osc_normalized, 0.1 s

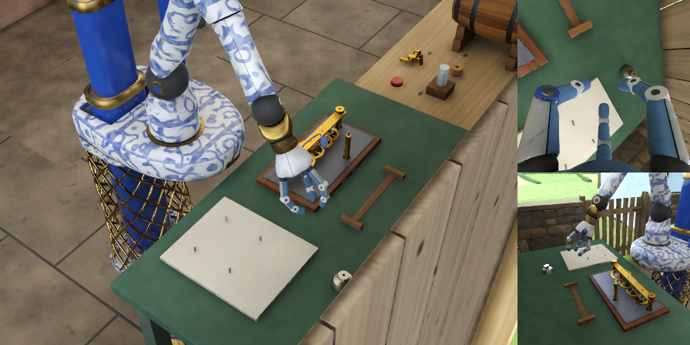R 534 -35 950, 52 -5 -85, 47 -82 33, 45, tips 0 -30 146, 26 16 147, -26 15 147. Base. Camera 1106 -922 2094, -45 55 -70, 79 61 -4

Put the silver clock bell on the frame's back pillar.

[0.012, -0.012, -0.019, -0.004, -0.019, 0.009, 0.37, 0.000, 0.000, 0.000, 0.000, 0.000, 0.000, 0.000, 0.000, 0.000, 0.000, 0.000, 0.000]
